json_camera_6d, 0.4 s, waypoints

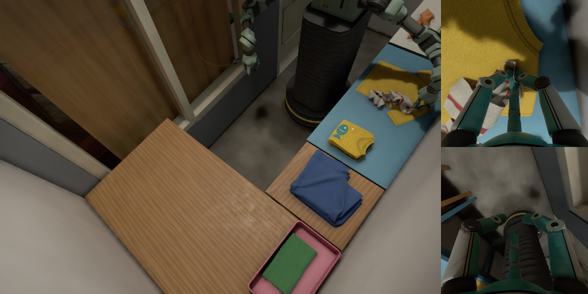R 188 -476 1684, 16 45 88, 22 -88 41, 33, tips 0 -24 147, 21 12 147, -21 12 147. L 1106 -227 1504, 16 45 88, 74 54 -41, 2, tips 0 8 149, 8 -5 149, -7 -5 149. Base. Camera 2204, -16 -45 -88
{"right": {"position": [0.188, -0.476, 1.684], "rotation": [-0.963, -0.123, 0.241, 0.217, -0.884, 0.414], "gripper": 0.033, "thumb": [0.000, -0.024, 0.147], "index": [0.021, 0.012, 0.147], "middle": [-0.021, 0.012, 0.147]}, "left": {"position": [1.106, -0.227, 1.504], "rotation": [0.657, -0.713, 0.245, 0.737, 0.538, -0.408], "gripper": 0.002, "thumb": [0.000, 0.008, 0.149], "index": [0.008, -0.005, 0.149], "middle": [-0.007, -0.005, 0.149]}, "base": [0.000, 0.000, 0.000]}

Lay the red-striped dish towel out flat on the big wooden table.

{"right": {"position": [0.188, -0.476, 1.684], "rotation": [-0.963, -0.123, 0.242, 0.216, -0.885, 0.413], "gripper": 0.032, "thumb": [0.000, -0.025, 0.147], "index": [0.021, 0.012, 0.147], "middle": [-0.021, 0.012, 0.147]}, "left": {"position": [1.106, -0.227, 1.505], "rotation": [0.657, -0.714, 0.244, 0.737, 0.539, -0.408], "gripper": 0.045, "thumb": [0.000, -0.023, 0.126], "index": [-0.030, 0.017, 0.115], "middle": [0.030, 0.016, 0.114]}, "base": [0.000, 0.000, 0.000]}
